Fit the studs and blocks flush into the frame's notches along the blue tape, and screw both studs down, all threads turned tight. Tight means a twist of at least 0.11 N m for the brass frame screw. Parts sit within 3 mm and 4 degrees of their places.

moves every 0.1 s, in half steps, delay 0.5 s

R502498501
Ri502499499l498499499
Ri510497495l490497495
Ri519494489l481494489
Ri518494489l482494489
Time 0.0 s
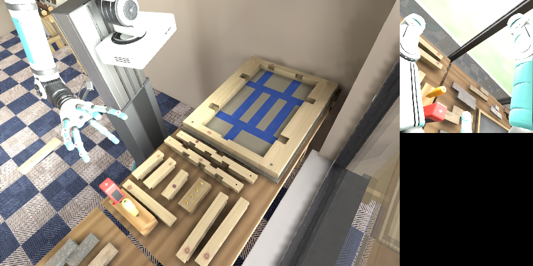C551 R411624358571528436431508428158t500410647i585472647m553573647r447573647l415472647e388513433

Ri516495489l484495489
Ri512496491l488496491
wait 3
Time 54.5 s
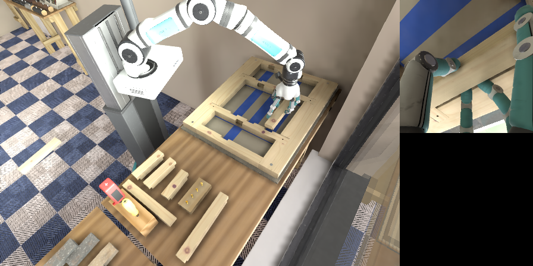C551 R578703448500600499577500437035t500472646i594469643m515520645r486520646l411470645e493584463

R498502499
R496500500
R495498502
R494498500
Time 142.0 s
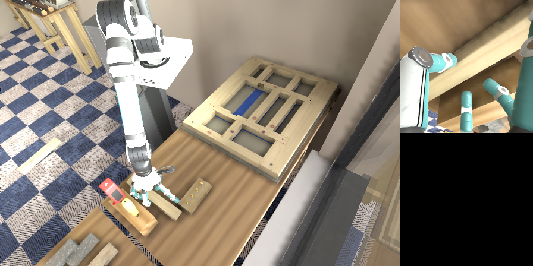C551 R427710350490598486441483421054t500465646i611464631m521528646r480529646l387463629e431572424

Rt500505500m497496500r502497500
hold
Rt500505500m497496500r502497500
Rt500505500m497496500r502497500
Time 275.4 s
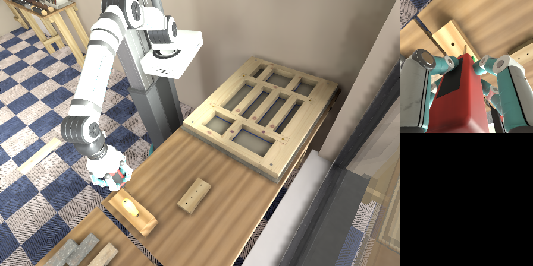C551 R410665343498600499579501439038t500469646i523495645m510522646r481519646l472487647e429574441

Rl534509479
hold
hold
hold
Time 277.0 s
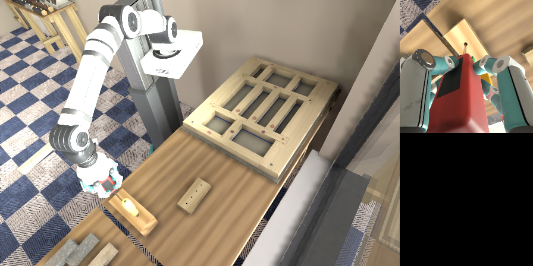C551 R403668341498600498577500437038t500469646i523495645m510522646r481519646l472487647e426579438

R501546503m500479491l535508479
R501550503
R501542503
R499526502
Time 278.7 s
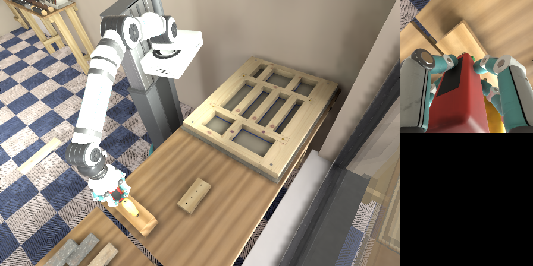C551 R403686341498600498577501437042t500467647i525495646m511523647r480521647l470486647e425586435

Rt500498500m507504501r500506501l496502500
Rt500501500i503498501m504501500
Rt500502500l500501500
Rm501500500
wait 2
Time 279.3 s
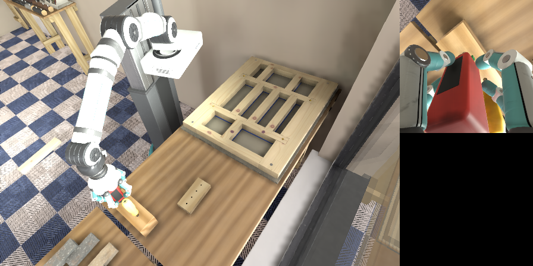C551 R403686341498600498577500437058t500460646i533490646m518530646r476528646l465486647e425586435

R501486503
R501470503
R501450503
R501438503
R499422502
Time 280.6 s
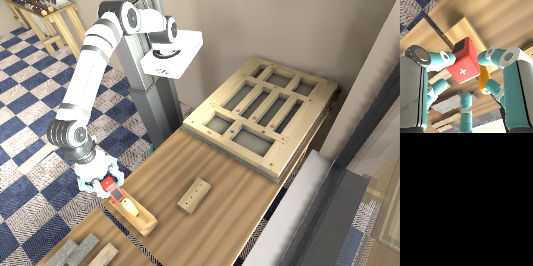C551 R403663341498600495577498437060t500462646i536488647m522531647r477530647l464488647e426575441

R514484561463500508500
R513492558466500506500
R512498554470500506500
R510500542479500505500
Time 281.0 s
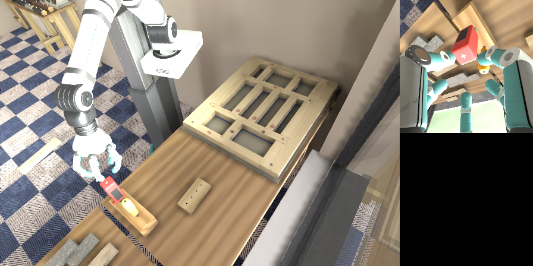C551 R404651346493596474578489438060t500462646i536488647m522531647r477530647l464488647e430555459

R510500531490500503500
R504500517497500501500
R502500507
R499498502500500500500
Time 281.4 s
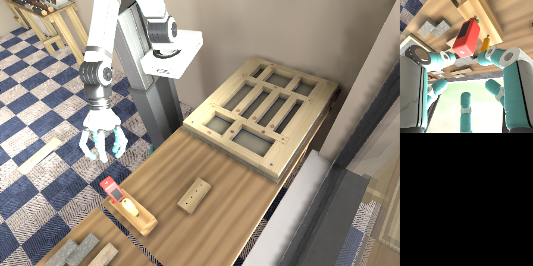C551 R407646359488583446579475444060t500462646i536488647m522531647r477530647l464488647e435543479

hold
hold
R502500501
hold
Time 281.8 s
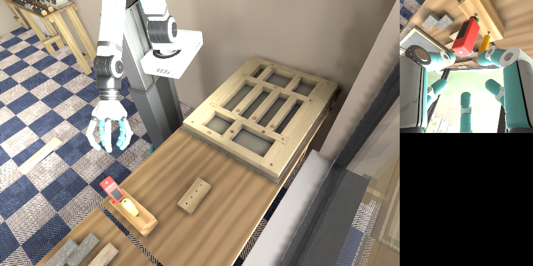C551 R409646365486577438580472447060t500462646i536488647m522531647r477530647l464488647e437540486

hold
hold
hold
hold
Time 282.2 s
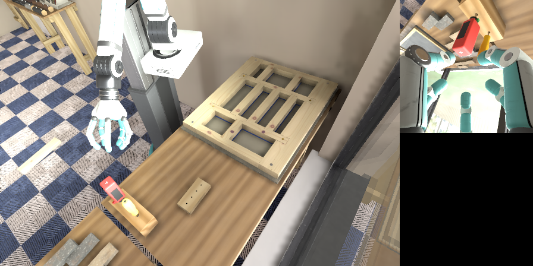C551 R409645365486577437580472447060t500462646i536488647m522531647r477530647l464488647e437540487

hold
hold
hold
hold
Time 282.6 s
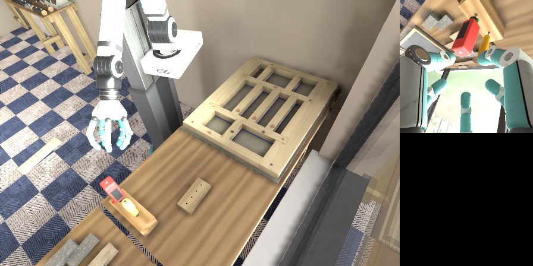C551 R409646365486577438580472447060t500462646i536488647m522531647r477530647l464488647e437540487

hold
hold
hold
hold
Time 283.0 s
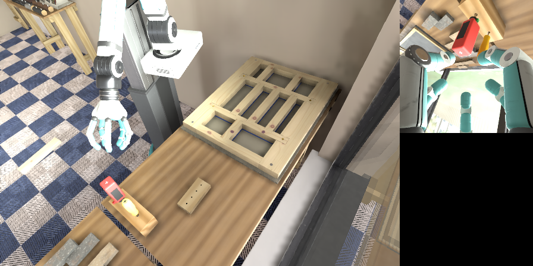C551 R409646365486577438580472447060t500462646i536488647m522531647r477530647l464488647e437540487

done
